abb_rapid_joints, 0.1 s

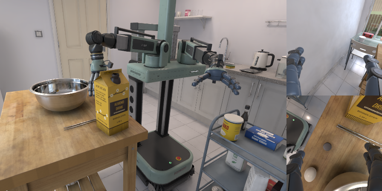R joints 75 96 63 13 -95 -16, 231 -625 110, 22 4 -97, 53 -85 8, 126, tips 0 -75 145, 12 74 147, -12 74 147. L joints -35 87 133 61 -22 26, 642 -338 208, 56 -79 -23, -81 -58 0, 126, tips 0 75 146, 12 -74 146, -12 -74 147. Torso joints 684. Camera 985 -902 386, -77 53 -36, 56 83 5
T_ROB_R: MoveAbsJ [74.6,96.5,63.4,12.8,-95.1,-15.7], vmax, fine, tool0;
T_ROB_R: g_MoveTo 126.1;
T_ROB_R: Set_thumb [0.0,-74.8,145.4];
T_ROB_R: Set_index [11.5,73.6,146.6];
T_ROB_R: Set_middle [-11.5,74.3,146.7];
T_ROB_L: MoveAbsJ [-34.6,87.0,132.6,61.3,-22.2,25.8], vmax, fine, tool0;
T_ROB_L: g_MoveTo 126.1;
T_ROB_L: Set_thumb [0.0,74.8,145.6];
T_ROB_L: Set_index [11.5,-74.1,146.5];
T_ROB_L: Set_middle [-11.5,-74.1,146.5];
Set_torso [684.3];

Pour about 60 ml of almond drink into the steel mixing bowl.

T_ROB_R: MoveAbsJ [79.2,96.3,75.3,24.5,-95.9,-13.8], vmax, fine, tool0;
T_ROB_R: Set_thumb [0.0,-74.7,145.5];
T_ROB_R: Set_index [11.5,74.4,147.0];
T_ROB_R: Set_middle [-11.5,73.5,146.8];
T_ROB_L: MoveAbsJ [-34.6,87.0,132.6,61.2,-22.2,25.9], vmax, fine, tool0;
T_ROB_L: Set_thumb [0.0,75.5,145.4];
T_ROB_L: Set_index [11.5,-74.0,146.5];
T_ROB_L: Set_middle [-11.5,-74.0,146.6];
